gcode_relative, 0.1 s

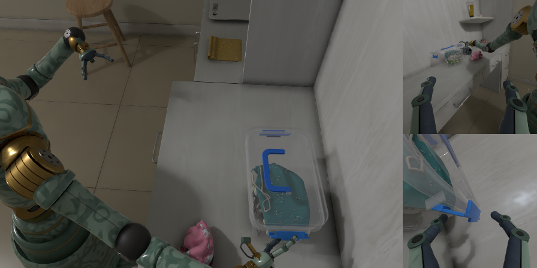R 417 -622 149, 100 -2 5, -6 -43 90, 56, tips 0 -35 96, 0 32 97. L 371 116 178, -8 -99 -8, -97 10 -23, 83, tips 0 50 96, 0 -49 97. Camera 93 -721 915, 38 47 -80, 76 -65 -1

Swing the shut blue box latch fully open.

T1 G91 G1 X0.6 Y0.5 Z0.4 A-2.7 B2.7 C-0.1 S55.4
